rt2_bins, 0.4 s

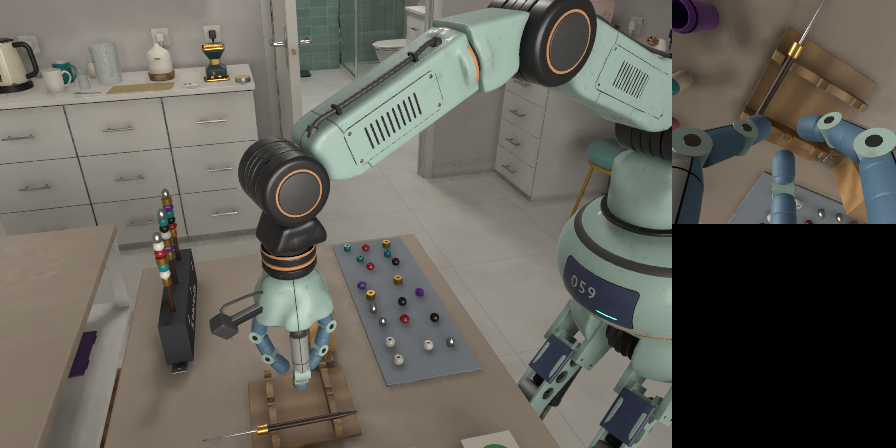R 642 8 101, 1 0 -100, -29 -96 0, 23, tips 0 -20 147, 17 10 146, -17 9 146. Base. Camera 816 456 562, -41 -78 -48, -88 48 -3

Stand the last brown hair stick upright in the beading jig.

0 133 134 111 128 129 128 214 128 128 128 128 128 128 128 128 128 128 128 128
